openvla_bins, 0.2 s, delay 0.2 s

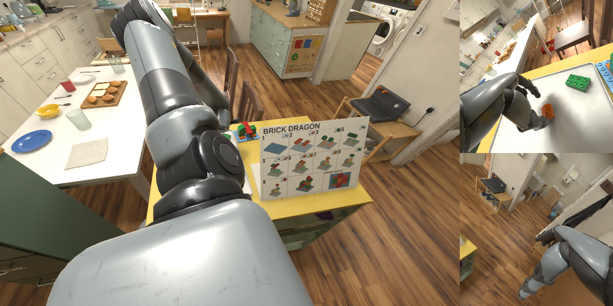R 547 70 194, 0 66 75, 95 -25 21, 96, tips 17 -13 122, 29 106 123, 6 107 125, -18 107 121. L -91 -54 831, 1 66 75, 65 57 -50, 26, tips 17 -17 124, 26 -75 125, 6 -44 75, -13 -40 67. Base. Head 71 49. Camera 1512, 0 -66 -75

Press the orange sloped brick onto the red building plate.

128 128 128 128 128 128 255 128 128 128 128 128 128 128 128 128 128 128 128 128 128 128 128 128 128 70 128 128 128 128 128 128 128 128 128 128 128 128 128 128 128 128 128
